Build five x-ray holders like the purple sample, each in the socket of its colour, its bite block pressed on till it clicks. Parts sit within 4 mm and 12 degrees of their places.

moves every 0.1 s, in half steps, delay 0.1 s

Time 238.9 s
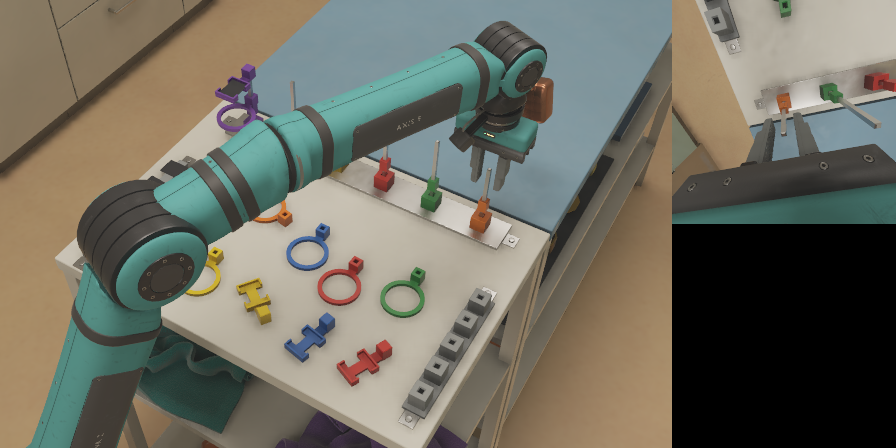C548 R560747492500600500415500552027

R497424499
R488428491
R473458476504500498500
R453504455507502496503
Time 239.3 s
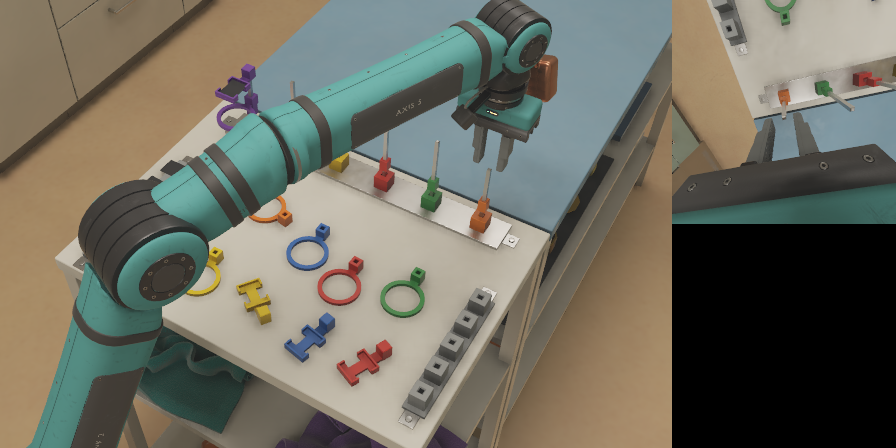C548 R559736491500600500415501552027

R435548435514502492500
R421578420518504488500
R415596414524504485500
R414600417524504485500
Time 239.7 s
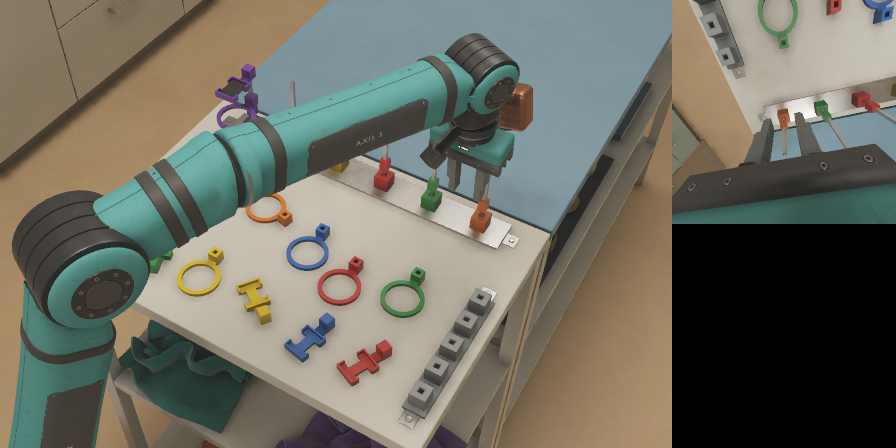C548 R548745480505600508416500554030

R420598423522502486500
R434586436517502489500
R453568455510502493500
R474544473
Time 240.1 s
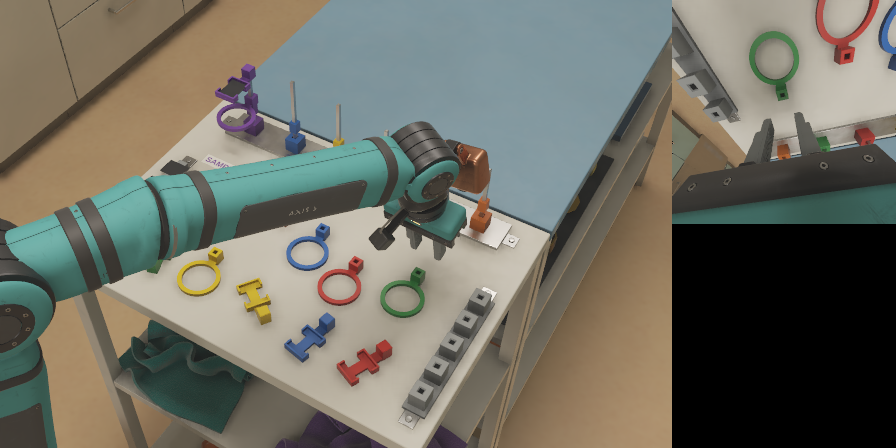C548 R535761467514597520416500555030

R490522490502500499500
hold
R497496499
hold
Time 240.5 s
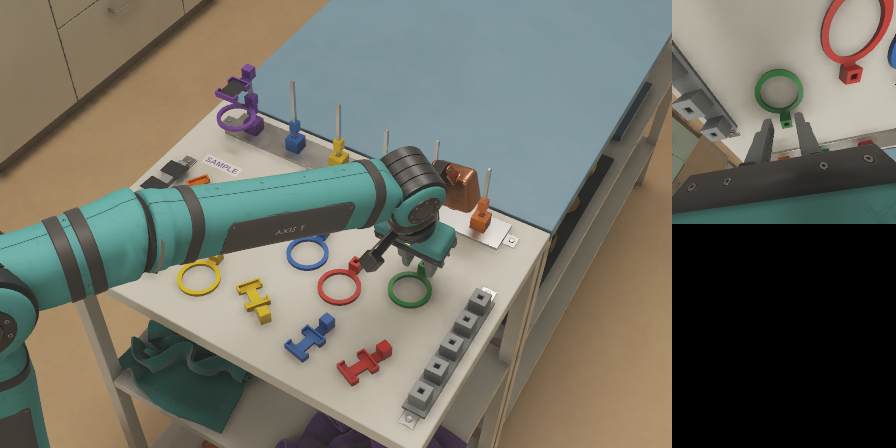C548 R533766465514597522417500555030

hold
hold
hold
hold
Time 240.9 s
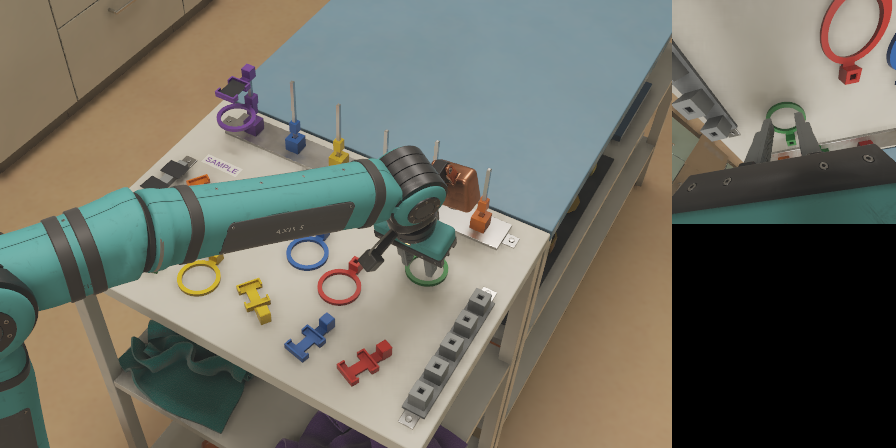C548 R533766465514597522417500555030

R499486503500496500500
R501478506498490501500
R504474512495466503500
R505480513491442505500
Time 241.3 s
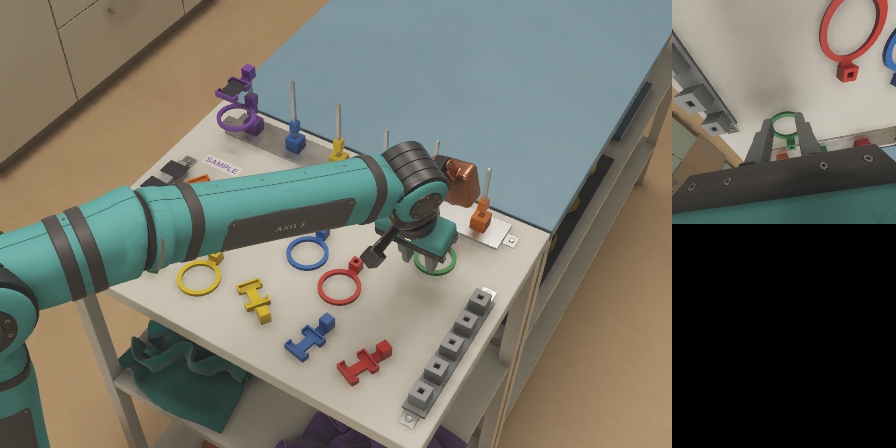C548 R533764466513597522415500552030

R505488513487420505500
R504492512486408503500
R503494510485402501500
R504496507484400500500
